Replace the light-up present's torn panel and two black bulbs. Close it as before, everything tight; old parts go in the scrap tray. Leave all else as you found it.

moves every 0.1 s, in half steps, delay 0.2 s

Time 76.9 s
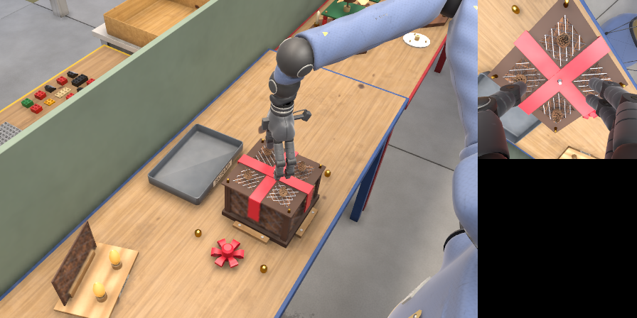C546 R532733484500600500523500403114t500431677i515567678m485567678e633621512

Rt500485490
Rt500495496
Rt500497497
Rt500499498
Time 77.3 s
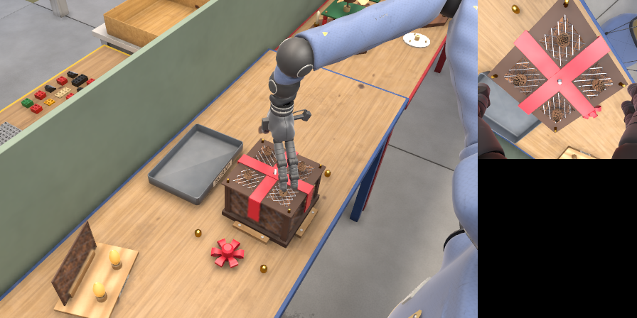C546 R532733484500600500523500403152t500384660i515617661m485617661e633621512

R501502496t500507506i500493503m500494503
R501516496t500507506i500488507
R500530497i500494503m500494503
R500538497t500505504i500495504m500495504
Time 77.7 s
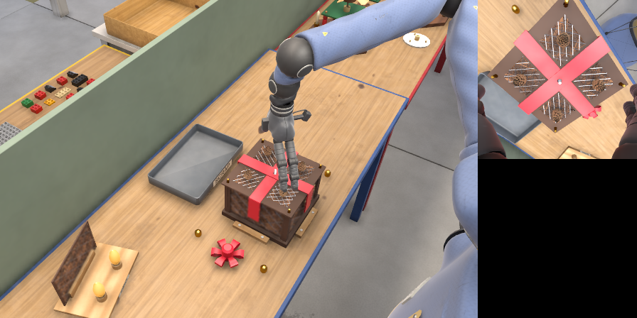C546 R532733484500600500523500403152t500383658i515617661m485616661e633621512

R500536497t500501501i500499500m500499501
R501534496t500504503i500496502m500497502e495518507
R501528496t500501500i500499500m500499500e497514505
R501514496t500505503i500498502m500496503
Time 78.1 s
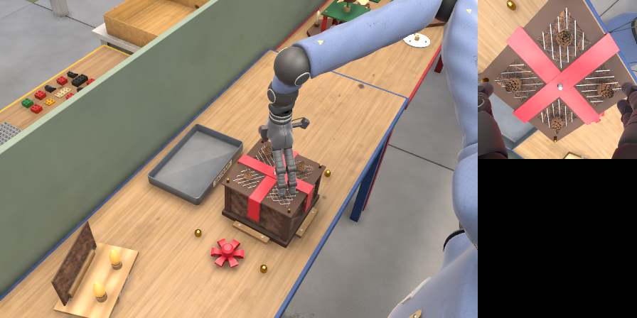C546 R532742484500600500523500403152t500389664i515608666m485610665e631626514

Rt500507504i500495503m500493504
Rt500509505i500493504m500492504
Rt500496498i500502499m500501500
Rt500497498i500502499m500501499
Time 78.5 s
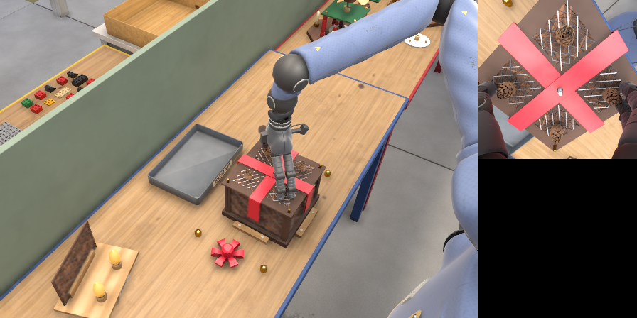C546 R532745484500600500523500403152t500394667i515606668m485606668e630626514

Rt500506503i500495502m500494503
Rt500519509i500486507m500485507
Rt500521509i500484507m500483507
Rt500518507i500487506m500485507
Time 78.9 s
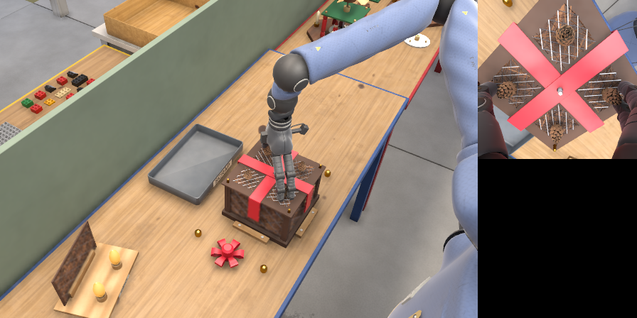C546 R532745484500600500523500403152t500396668i515603669m485603669e630626514

Ri500487506
Rt500517507
Rt500518507i500486506m500486506
Ri500485506
hold
Rt500519507m500485506
R501498498
R501492498
R500482497t500519508i500484507
R500472497
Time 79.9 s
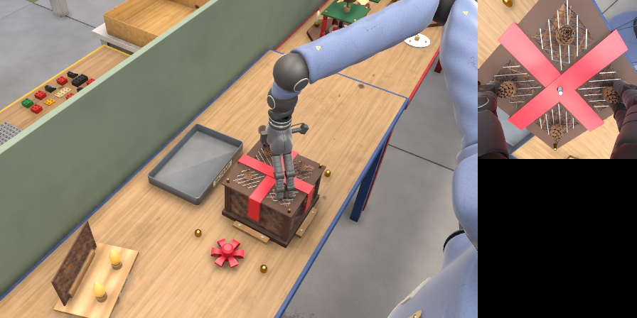C546 R532744484500600500523500403152t500402671i515600671m485599672e631626514

R501468496
R501466496t500521508i500481508m500483507
R500472497
R501482498
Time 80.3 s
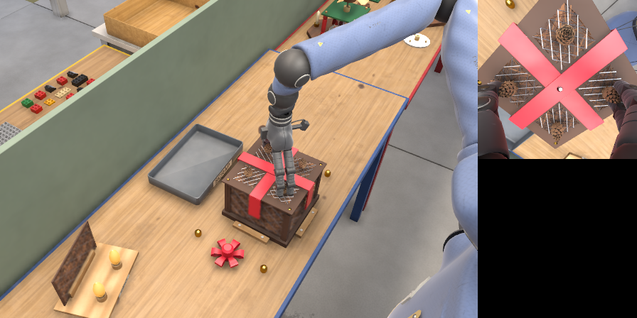C546 R532740484500600500523500403152t500402672i515600672m485598672e632624513

Rt500522508i500481507m500487505
hold
hold
R498474496500500503500
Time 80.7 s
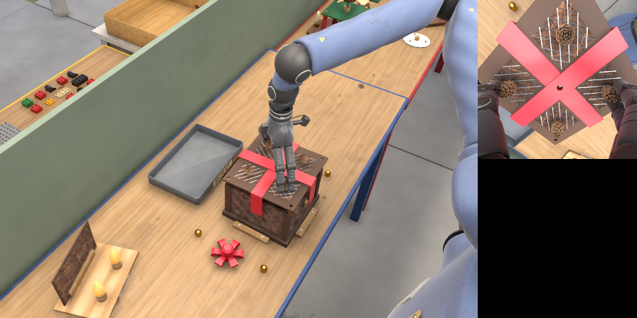C546 R532737484500600500523500403152t500402672i515600672m485596673e632623513

R500450497e521486495
R502426497498500503500e530474489
R503412500497500505500e536472487
R502404514497500505500e542478488
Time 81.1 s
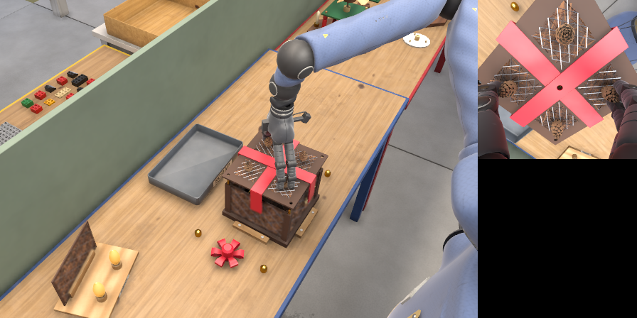C546 R532731484499600500523500403152t500402672i515600672m485596673e636620512

R503408534498500506500e544478487
R506432561e541468480
R510458583499500502500i500480508m500488505e533476484
R512480594e524498497
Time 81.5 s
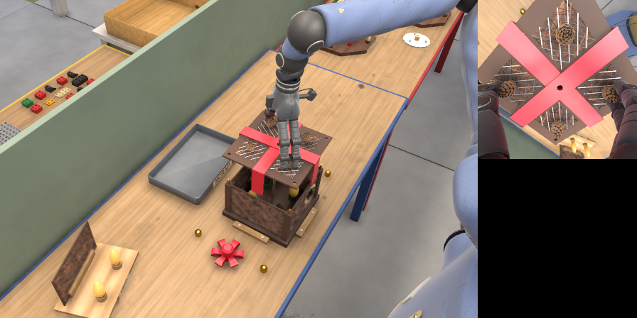C546 R533712489494600497523499403152t500402672i515600672m485596673e645614508

R514494598e518512505
R513500600e510516507
R513500600e505514506
R514498598e501512506
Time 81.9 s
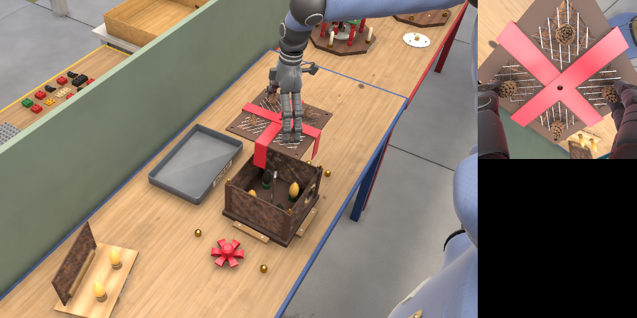C546 R535709507494600496523497403152t500402672i515600672m485597673e649613508

R514498598e497510505
R514498598e491510506
R513498600e485510507
R513498600e481508506
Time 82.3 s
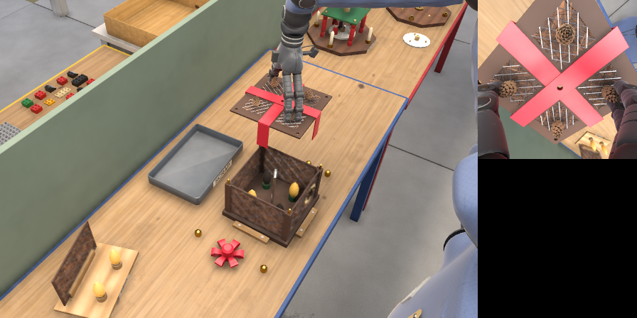C546 R538710529494600496523497403152t500402672i515600672m485596673e649616509

R512500597e475506504
R512498597e469506505
R512500597t500522508i500478508m500489505e464506506
R514506598e457510509
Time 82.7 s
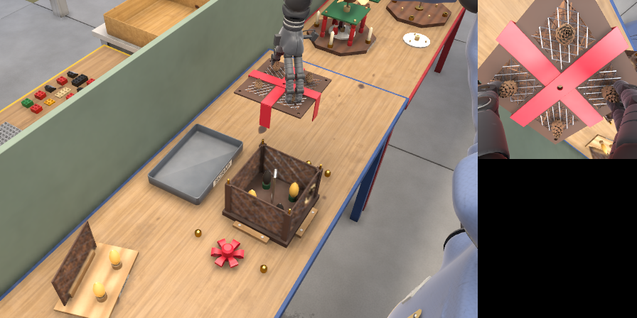C546 R541710553494600495523497403152t500402672i515600672m485596673e644617510

R514520595e454518509
R510538586e456538518
R510556573
R508576555
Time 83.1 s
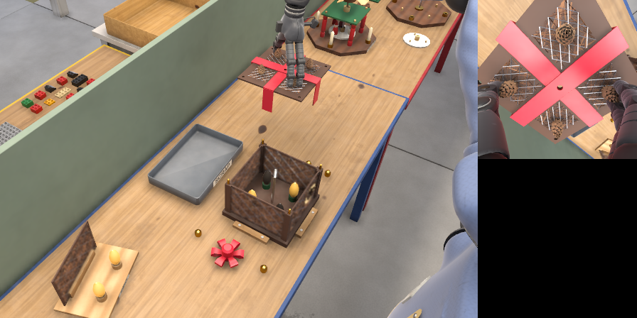C546 R543712572494600496523497403152t500402672i515600672m485597674e638618511

R507590535
R505598513m500490504
R502596501
R501596496
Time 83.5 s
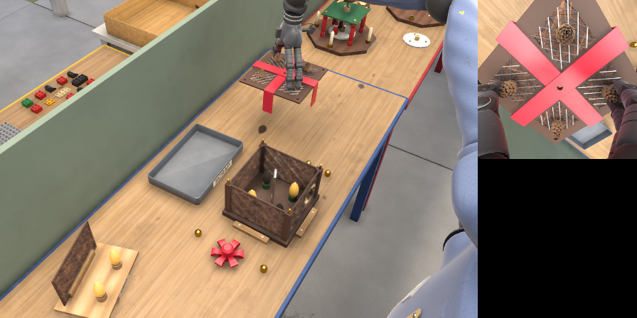C546 R545728584494600496523497403152t500402672i515600672m485597674e632627515

R499592494e501570520
R501578496e501572520
R500560497
R500542497
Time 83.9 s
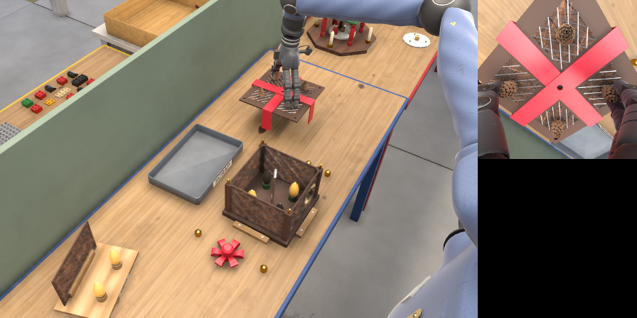C546 R545749585495600497523498403152t500402672i515600672m485597674e633639519

R501532496
R502532494
R501538496t500523508i500477508m500491503e495538507
R502548497e496552509
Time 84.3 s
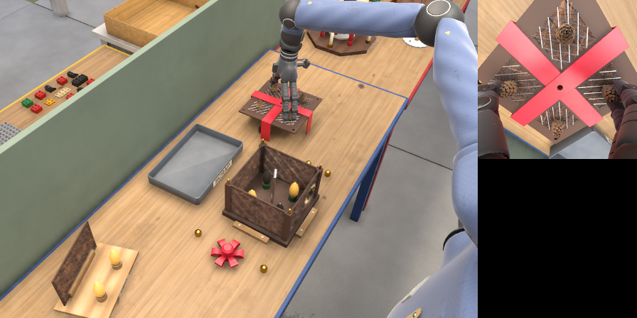C546 R544761585494600497523498403152t500402672i515600672m485597674e633647521

R501552498
R500552497
R500546497
R501534496
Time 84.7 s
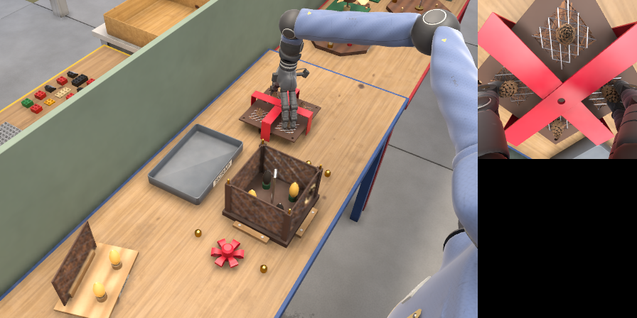C546 R545773585494600496523498403152t500402672i515600672m485597673e633656522

R501522496502500501500
Rt500522508i500475509e496520502
R502500497
hold
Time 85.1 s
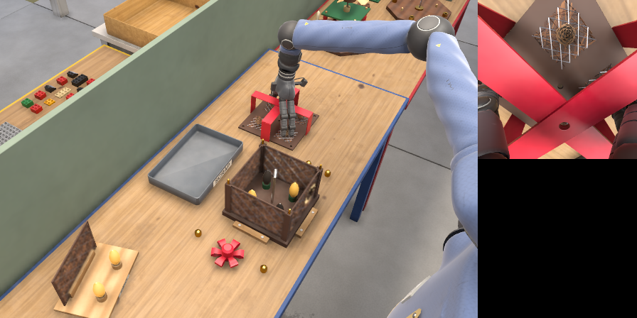C546 R544780585494600497523499403152t500402672i515600672m485597673e632659523

hold
R500496497500500500500
hold
hold
hold
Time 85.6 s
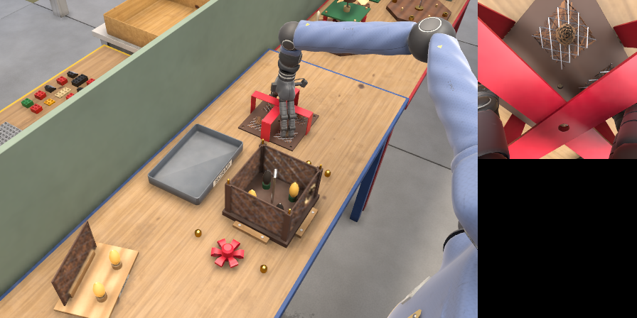C546 R544780585494600498523499403152t500402672i515600672m485597673e633660523

R500494497
hold
Rm500492503
hold
Rt500521508i500476509
R502498497t500510504i500489505m500496502
R502500497t500499500i500501500m500501500
R502500497t500498499i500502499m500502499
R502500497t500498498i500502498m500503498
Rt500497498i500502498m500504497
Rt500493495i500504496m500507495
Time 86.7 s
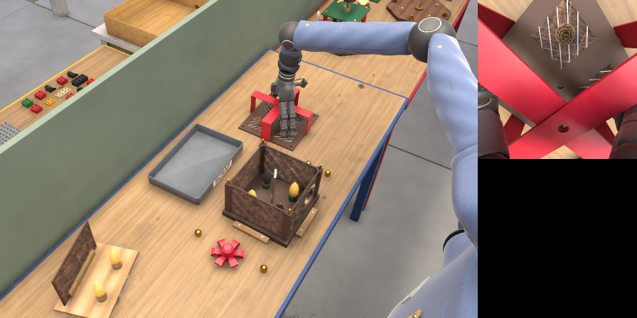C546 R544780585494600497523499403152t500399671i515604670m485599672e633660523

Ri500505496m500508494
Ri500502498m500505497
R500486497t500498499i500500501m500502500
R500470497500500497500i500499501
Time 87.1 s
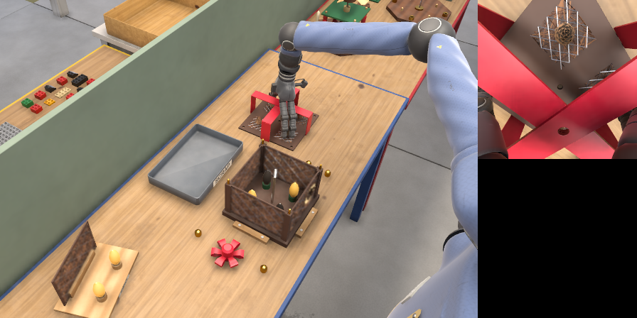C546 R545781585494600497523499403152t500393667i515607666m485606667e633660523

R500448497501500496500t500499500
R500430497502500497500
R501420496503500495500
R501416496502500494500
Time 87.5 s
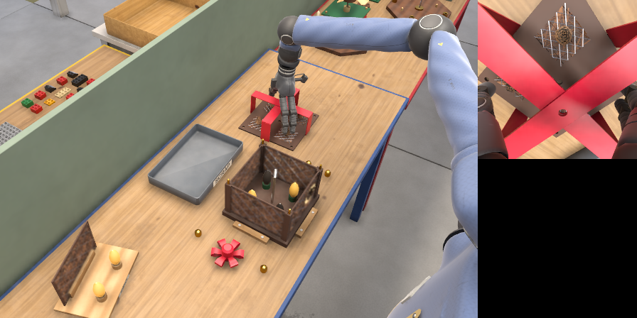C546 R545774585495600498523499403152t500392666i515607667m485607668e633658523

R498420496502500494500e473464493
R497432498502500494500e473468493
R500454497e476478495
R501478498e484496498
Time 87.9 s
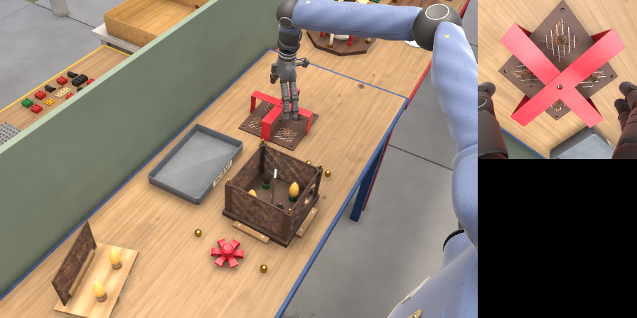C546 R544756585499600500523500403152t500391666i515607667m485607668e632648521

hold
hold
R500496493t500502501m500498501
R500486473500496500500t500510507i500492506m500489507
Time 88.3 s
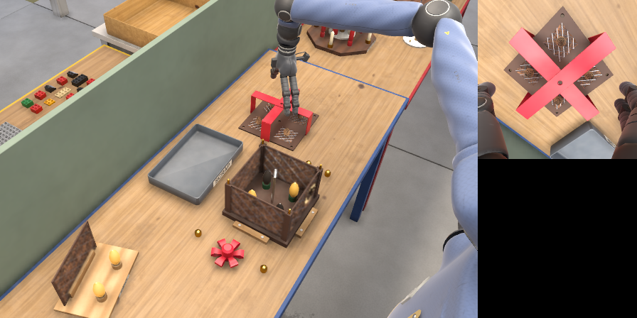C546 R545754586500600500523500403152t500391666i515607667m485607668e631646520

R503472451500490500500t500513509i500489508m500487509
R507458424500486500500t500512508i500489508m500488508
R508450405498482499500t500512505i500488506m500488505
R506446394498480499500t500511503i500487504m500486503
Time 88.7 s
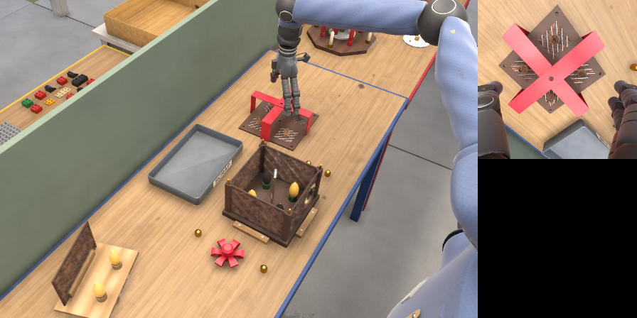C546 R545750579500600500527500404152t500401673i515599673m485597674e635645520

R506448394497480498500t500507501i500488502m500489501e537480492
R506454394496480499500i500488501m500488500e532484493
R507460390496480499500t500502500i500488500m500489500e529480491
R508470385496478499500t500508500i500489500m500489500e525464486
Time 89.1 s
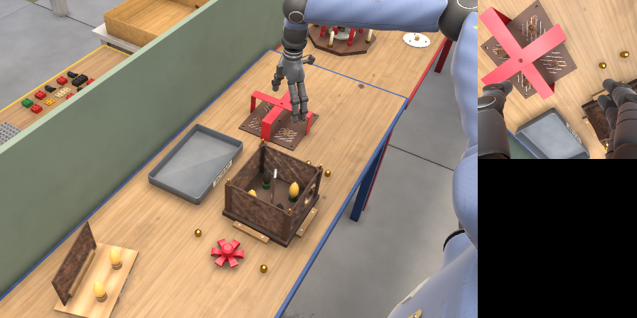C546 R547739555500600500542500409144t500414677i515581678m485579678e648640518

R509478384497478498500t500510500i500489500m500489500e517452483
R508488381497478498500t500510500i500489500m500489500e513458485
R508496381496478499500t500509500i500489500m500489500e512476489
R509498384494478498500t500508500i500489500m500489500
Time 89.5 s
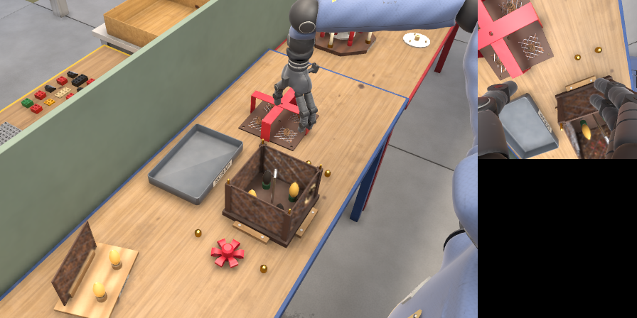C546 R549735531501600500556499417120t500424677i515567678m485565678e653631515

R510500382494476498500t500508500i500489500m500489500
R507500383497476498500t500509499i500489500m500489500
R507498383497478498500t500510500i500489500m500488500
R507498380496478499500t500510500i500488500m500488500e490490498
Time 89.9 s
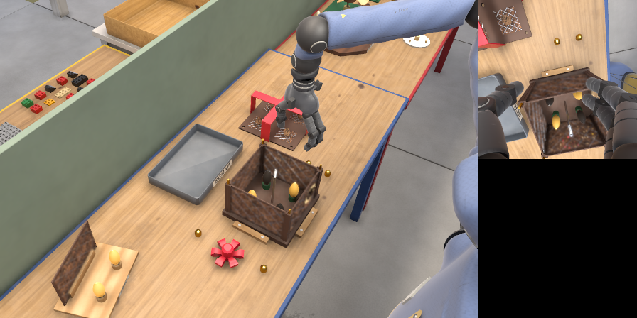C546 R550735510502600498568497427099t500433677i515555678m485553678e655629514

R508500381496478499500t500510500i500488500m500488500e485486497
R509500384497478498500t500510500i500488500m500488500e480486498
R507498393497480498500t500509500i500488500m500487500e477486498
R503498416496484499500t500511500i500487500m500487500
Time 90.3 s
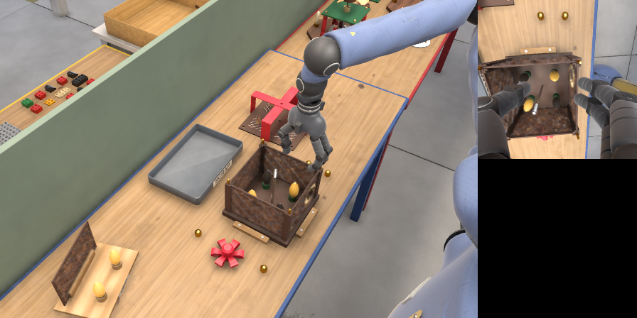C546 R552736483504600499580496440069t500447677i515539678m485537679e650625513

R503498441496488499500t500512500i500487500m500488500
R503500468t500512500i500494500m500494500
R501498488t500513500i500494500m500496500
Rt500513500
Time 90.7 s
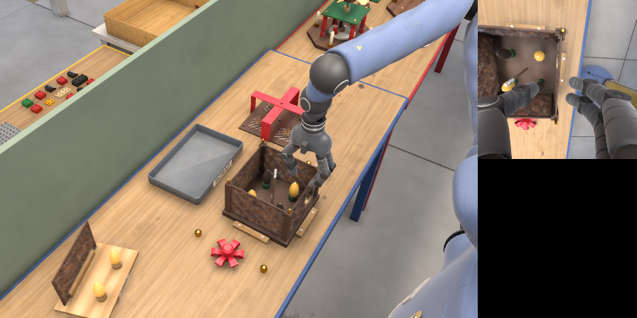C546 R553736470504600498585495447043t500459677i515526679m485524679e646623512

R500496497500500500500t500506499i500498499m500498499
Rt500506498i500493498m500494498
R500506497t500503500i500498500m500499500
R500526497t500504500
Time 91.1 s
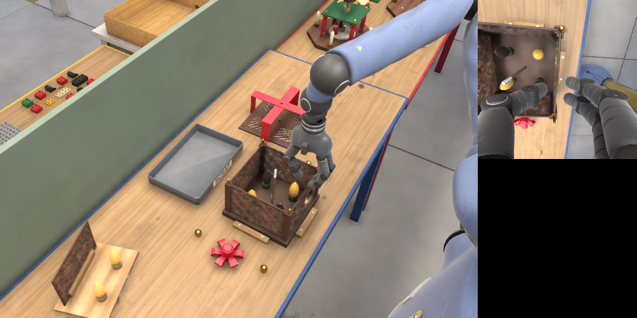C546 R553736470504600497585495447027t500472677i515522678m485521678e646623512

R501546496t500503501
R502556497t500504499i500497499m500497499e489528512
R502556497t500502500i500501500m500501500
R501548496i500501500m500501500
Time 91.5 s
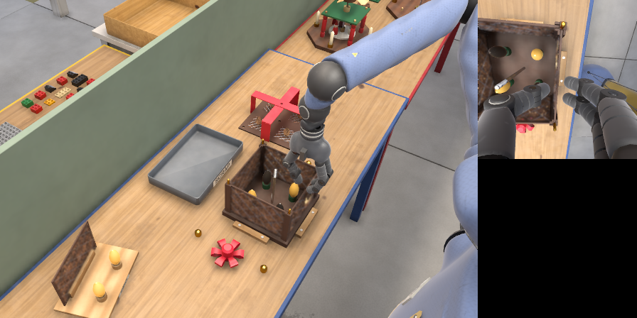C546 R553743470505600497585495447021t500476677i515520678m485520678e644626514

R502536497
R501518498
hold
hold
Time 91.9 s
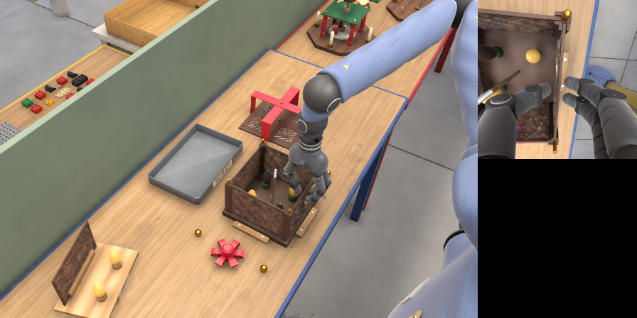C546 R554753470505600497585494447020t500478676i515520678m485520678e641630516

R500496497500498500500t500502500i500498500m500498500
R500496497t500505500i500495500m500495500
hold
Rt500505500i500495500m500495500
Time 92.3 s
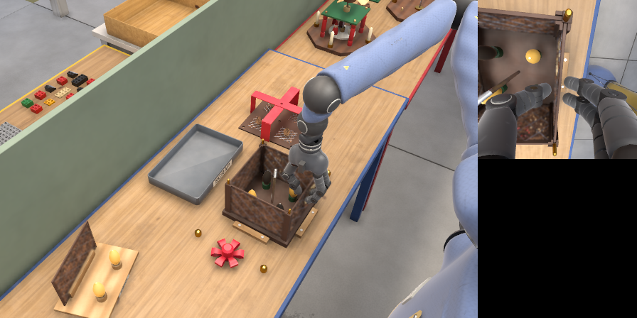C546 R553753470505600497585495448016t500480676i515518678m485519678e641631516

Rt500505500i500495500m500495500
Rt500504500i500495500m500495500
Rt500505500i500495500m500495500
Rt500504500i500499500m500495500
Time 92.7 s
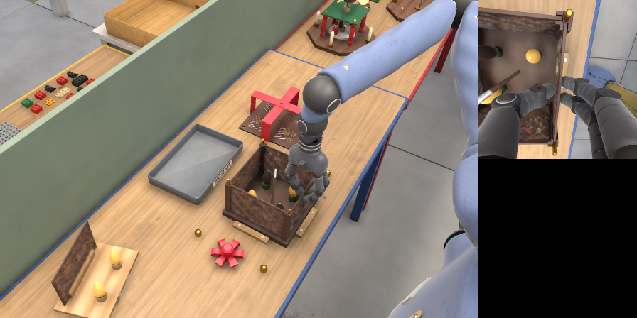C546 R553753470505600497585495448005t500485676i515513678m485513678e641631516

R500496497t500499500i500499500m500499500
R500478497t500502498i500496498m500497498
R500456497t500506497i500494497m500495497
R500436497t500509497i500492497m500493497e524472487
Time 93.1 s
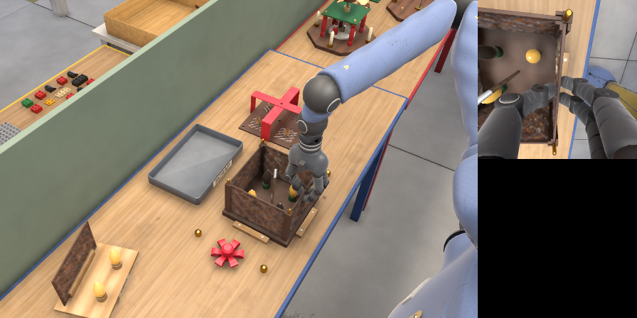C546 R554752470505600497585494448002t500487676i515512679m485511679e642630516

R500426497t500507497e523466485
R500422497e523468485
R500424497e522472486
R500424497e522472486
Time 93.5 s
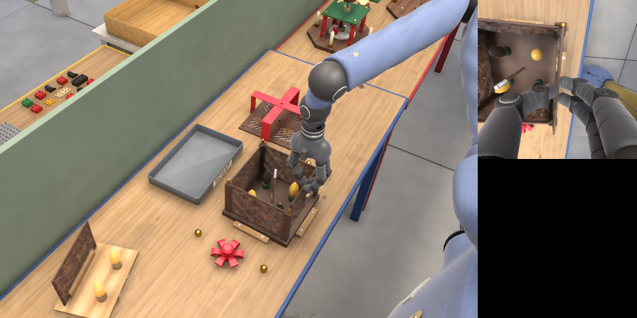C546 R553739470504600497585495448000t500489676i515511678m485511678e645625513

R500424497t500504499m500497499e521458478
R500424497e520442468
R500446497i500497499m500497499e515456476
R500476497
